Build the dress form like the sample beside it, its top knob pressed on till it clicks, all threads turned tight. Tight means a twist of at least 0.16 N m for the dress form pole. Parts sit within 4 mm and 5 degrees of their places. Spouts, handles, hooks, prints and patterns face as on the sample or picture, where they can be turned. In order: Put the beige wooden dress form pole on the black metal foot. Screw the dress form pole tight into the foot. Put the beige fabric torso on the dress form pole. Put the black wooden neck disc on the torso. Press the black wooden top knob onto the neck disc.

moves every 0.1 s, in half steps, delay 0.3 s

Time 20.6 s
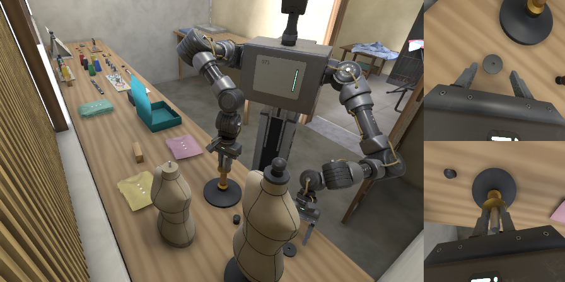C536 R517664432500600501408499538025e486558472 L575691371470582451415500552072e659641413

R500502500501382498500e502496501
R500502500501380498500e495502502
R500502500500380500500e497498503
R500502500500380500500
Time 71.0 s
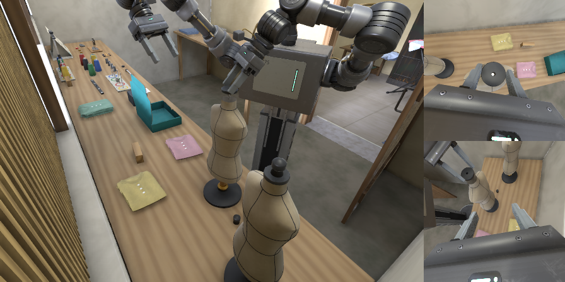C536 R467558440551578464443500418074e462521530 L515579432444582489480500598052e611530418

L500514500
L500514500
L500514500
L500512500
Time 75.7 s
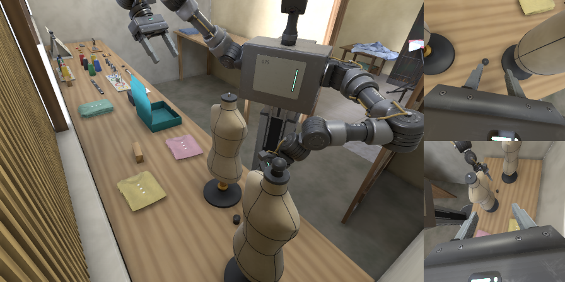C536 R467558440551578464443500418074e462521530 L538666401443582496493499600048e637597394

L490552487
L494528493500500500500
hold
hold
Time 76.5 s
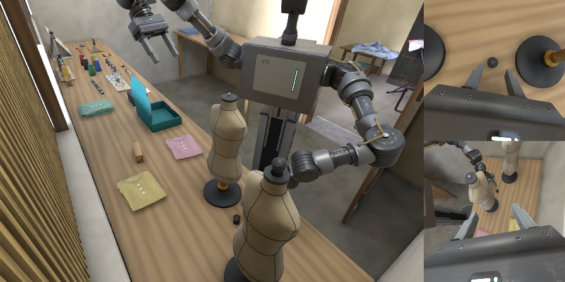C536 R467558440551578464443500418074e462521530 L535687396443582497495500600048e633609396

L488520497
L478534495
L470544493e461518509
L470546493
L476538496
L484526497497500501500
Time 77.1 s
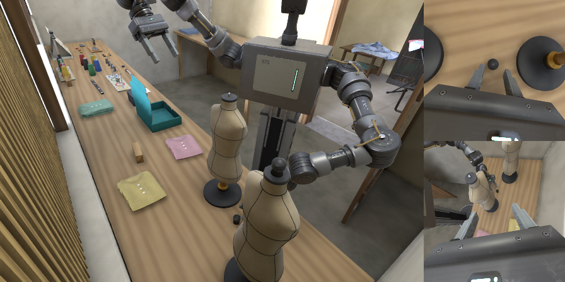C536 R467558440551578464443500418074e462521530 L532691395443582498495500600041e628612398

L492516499
hold
L500504500
hold
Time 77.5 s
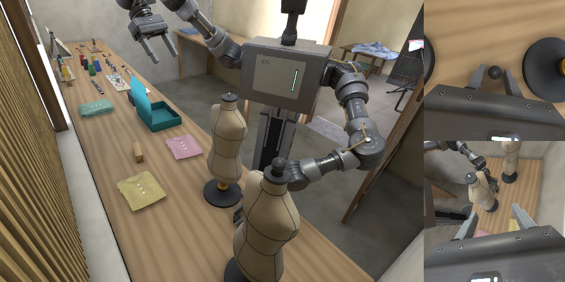C536 R467558440551578464443500418074e462521530 L527697394443582497495500600041e624615399

hold
L500500500500500500460
hold
hold
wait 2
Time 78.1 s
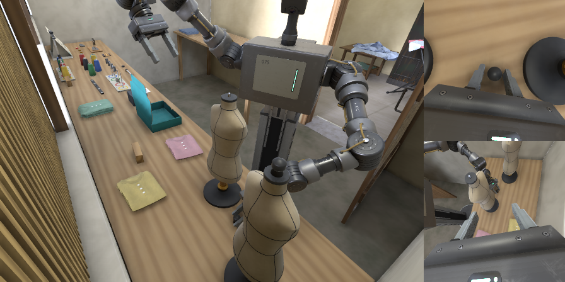C536 R467558440551578464443500418074e462521530 L527698394443582497495501600041e624615399

hold
L500498500
L500490500
L500472500
L502450501
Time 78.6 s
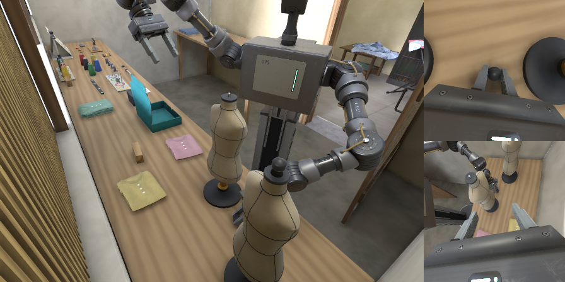C536 R467558440551578464443500418074e462521530 L527698394443582497495501600027e624615399

L505426502500498500500
L509404504
L511390505501496498500
L513386506
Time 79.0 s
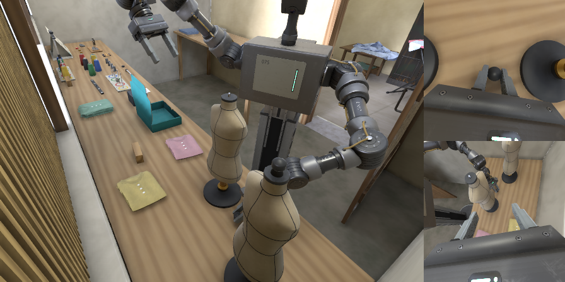C536 R467558440551578464443500418074e462521530 L527690394443582496495501600027e626609397

L515384507500496500500
L517384506
Re503498499 L517384506502496501500e520416496
L516382507
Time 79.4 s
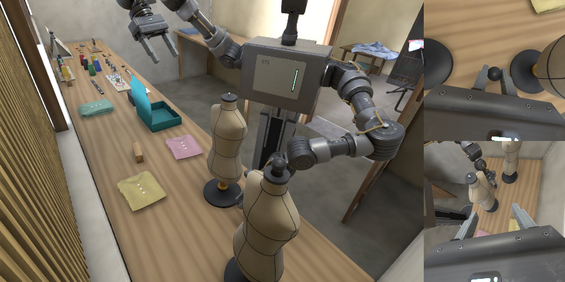C536 R467558440551578464443500418074e462521530 L530669395443582495493501600027e630596395

L516382509501496498500
L515384511
L513384515501496498500
L512384518
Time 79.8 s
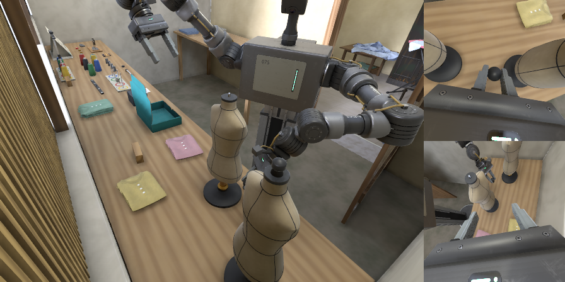C536 R467558440551578464443500418074e462521530 L533645396443582494490500600027e634580394

L507384523500496500500
L502386529
L496388538500496500500e489416526
L490394548e480416530
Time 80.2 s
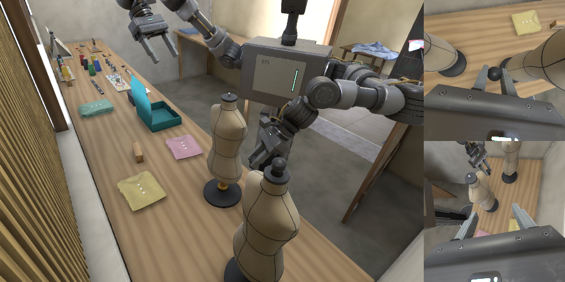C536 R467558440551578464443500418074e462521530 L536622399444582493488500599027e635565396

L481402557500496500500e472420533
L472410567500496500500
L465418574500496500500e455418548
L458426580e452412558
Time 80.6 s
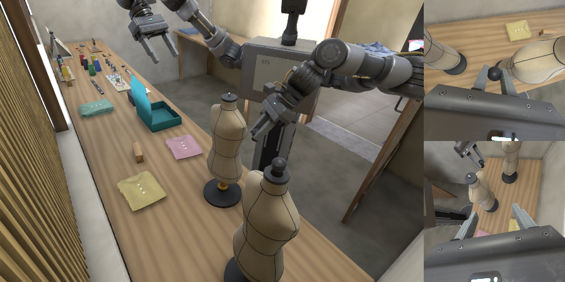C536 R467558440551578464443500418074e462521530 L535600407444582491485500599027e632550402

L456434579500498500500
L458446573500496500500
L466460557
L477476538
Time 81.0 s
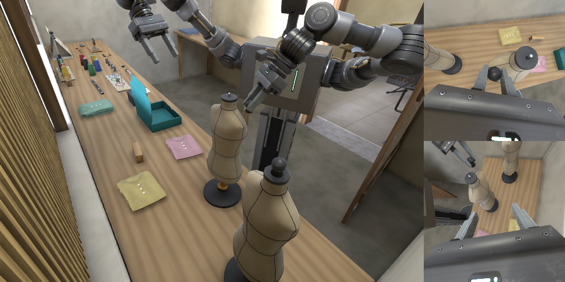C536 R467558440551578464443500418074e462521530 L527584422444582490483500598027e623534411

L487488520
hold
hold
hold
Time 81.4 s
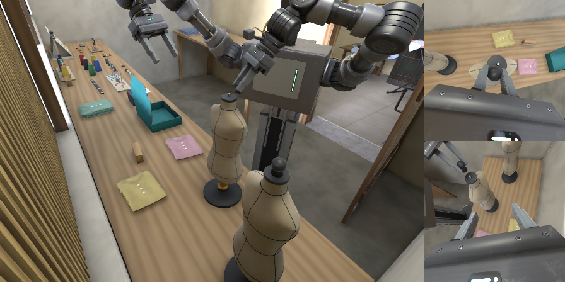C536 R467558441551578464443500418074e462521530 L521576432444582489481501598027e616529417

hold
L496504500
L488504497
L479506497
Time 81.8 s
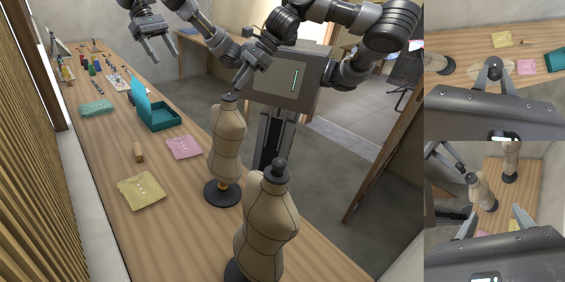C536 R467558440551578464443500418074e462521530 L521576433444582489481500598027e616529418

L473508497
L473510497
L479512497
L490514498
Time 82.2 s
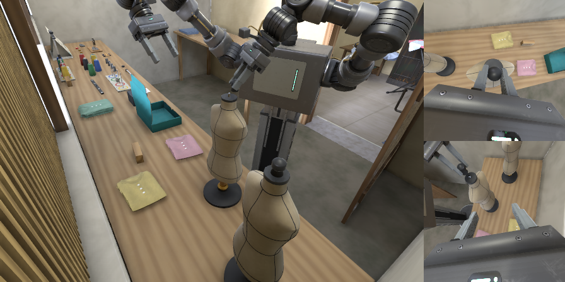C536 R467558440551578464443500418074e462521530 L518577432444582489481500598027e613529418

L498516499
L503514499
hold
L500504500
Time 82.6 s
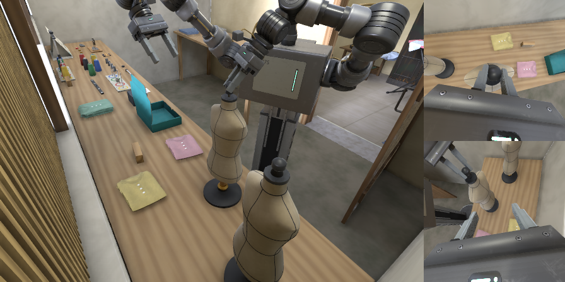C536 R467558440551578464443500418074e462521530 L515579432444582489481500598027e610530418

hold
hold
hold
hold
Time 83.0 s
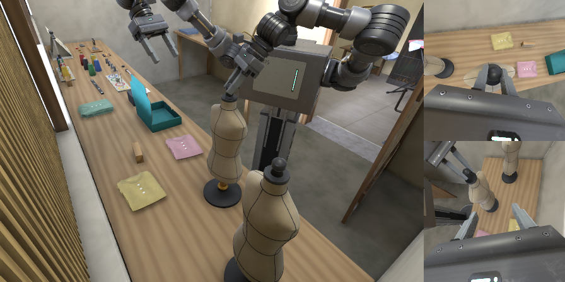C536 R467558440551578464443500418074e462521530 L515580432444582489481500598027e610531418

hold
L502510501
L502516501
L500518500
L498514499
L498520499
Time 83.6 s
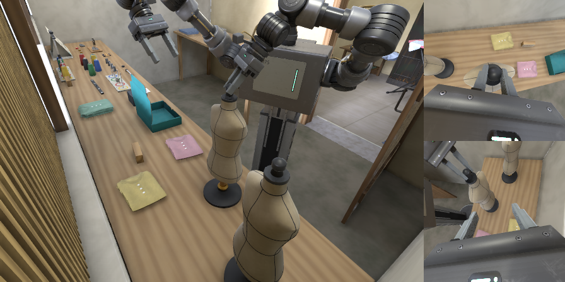C536 R467558440551578464443500418074e462521530 L515581432444582489481500598027e610532417

L496524498
L496528498
L496532498
hold
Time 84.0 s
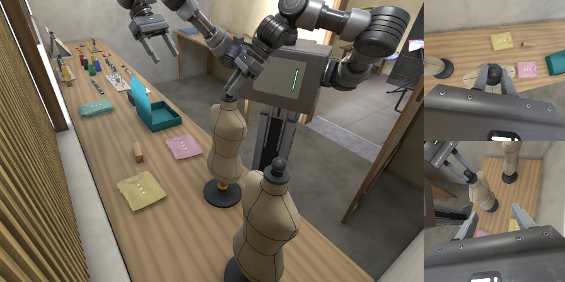C536 R467558441551578464443500418074e462521530 L515581432443581488481501598027e610532417

L496530498
hold
hold
L498520499
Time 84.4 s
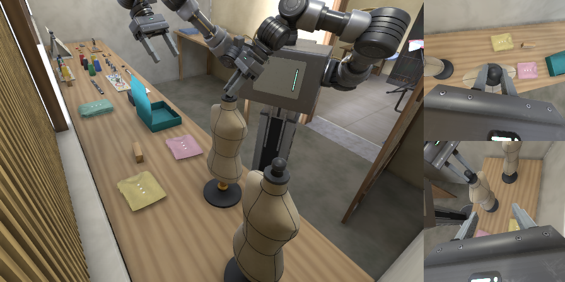C536 R467558441551578464443500418074e462521530 L515582432442581488481501598027e610533416

L498516499
L498510499
L498504499
L498500499
L500498500
L500496500
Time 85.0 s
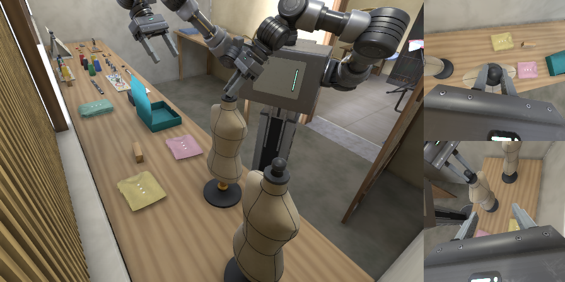C536 R467558441551578464443500418074e462521530 L515582432443582489481500598027e610532417

hold
hold
hold
L502502501
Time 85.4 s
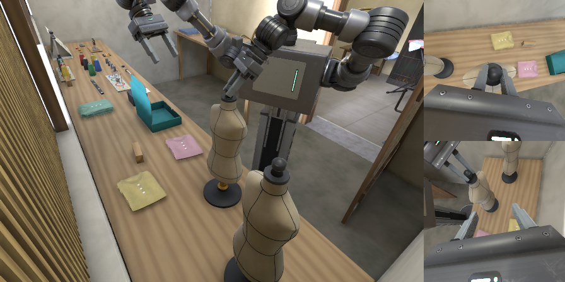C536 R467558440551578464443500418074e462521530 L514582431444582489481500598027e610532417

L502506501500500500515
hold
hold
hold
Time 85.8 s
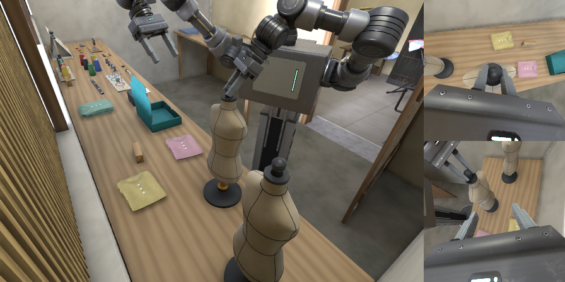C536 R467558440551578464443500418074e462521530 L514582431444582489481500598027e610532417

hold
L504498500
L508490501
L518476504
L529466504499498502540
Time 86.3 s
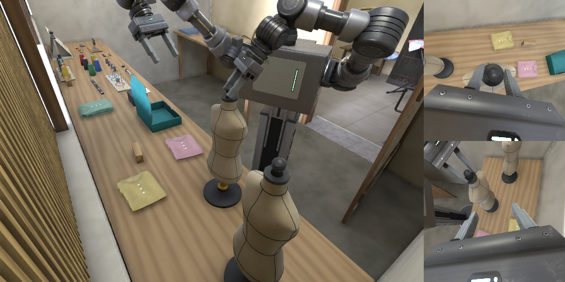C536 R467558440551578464443500418074e462521530 L515582431444582489481500598042e610532417

L541454496499494502540e546464514
L552452486498490504540e564452520
L562454469498484505540e575460514
L570464452497480507540e578478502
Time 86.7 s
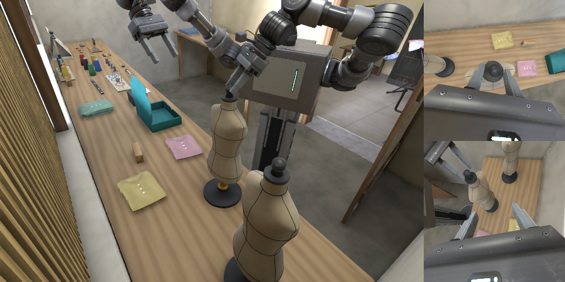C536 R467558440551578464443500418074e462521530 L519577432444582488480500598047e615528418

L571476435499478508527
L568484427499476508500
L560492428499478508500e571496497
L551496440497482507500e564492504
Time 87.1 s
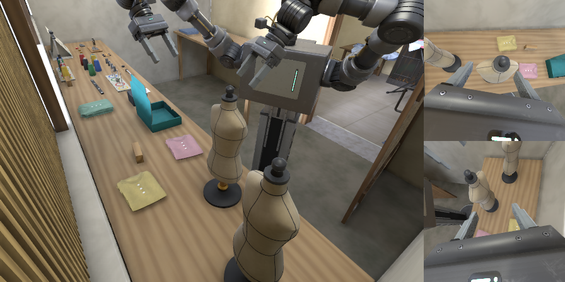C536 R467558441551578464443500418074e462521530 L531568425442579480469501595105e630523419

L538496460498488505500
L524498476498492504500
L509500489
L502504495500498500500
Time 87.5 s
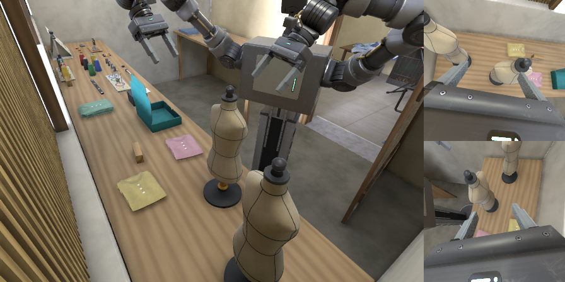C536 R467558440551578464443500418074e462521530 L542566412441576471456500590110e643524418

hold
hold
hold
hold
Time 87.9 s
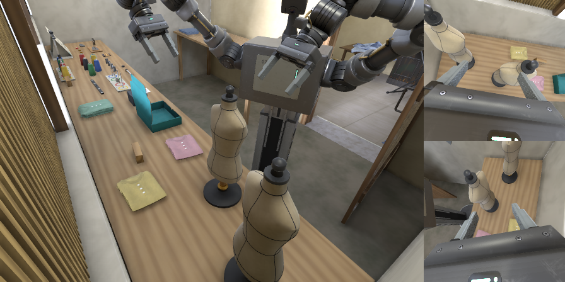C536 R467558440551578464443500418074e462521530 L544566409441575470454500589110e644524418

hold
hold
L501500503
L501500503
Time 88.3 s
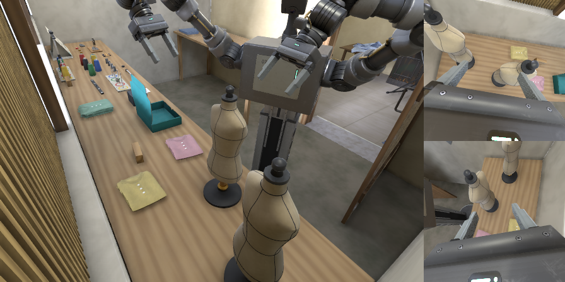C536 R467558440551578464443500418074e462521530 L544566410441575470454500589110e644524418

hold
hold
hold
hold
hold
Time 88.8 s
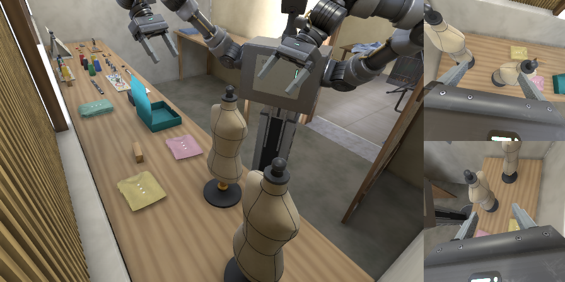C536 R467558440551578464443500418074e462521530 L545565410441575470454500589110e644524418

hold
hold
hold
hold
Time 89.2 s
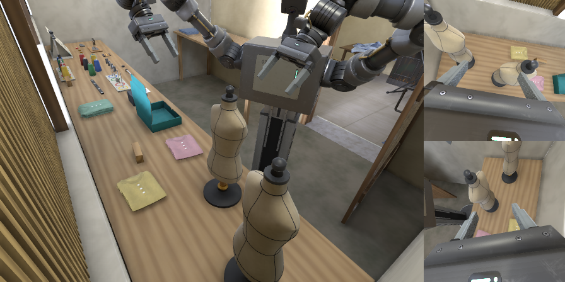C536 R467558440551578464443500418074e462521530 L544566410441575470454500589110e644524418

hold
hold
hold
hold
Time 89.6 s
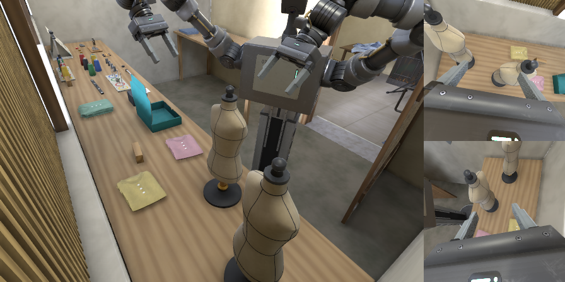C536 R467558440551578464443500418074e462521530 L545565410441575470454500589110e644524418

done
